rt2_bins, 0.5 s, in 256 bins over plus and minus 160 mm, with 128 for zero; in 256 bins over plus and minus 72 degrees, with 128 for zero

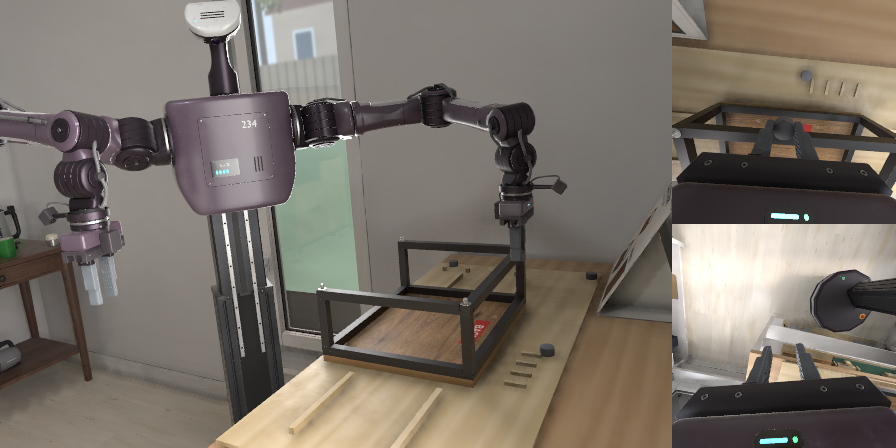R 410 -311 275, 0 0 -100, -85 52 0, 34. L 453 529 211, 0 0 -100, 65 -76 0, 28. Base. Camera 1460 -205 564, -93 30 -21, 33 94 -9

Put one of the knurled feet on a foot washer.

0 128 128 128 128 128 128 177 104 45 151 128 128 128 255 128 128 128
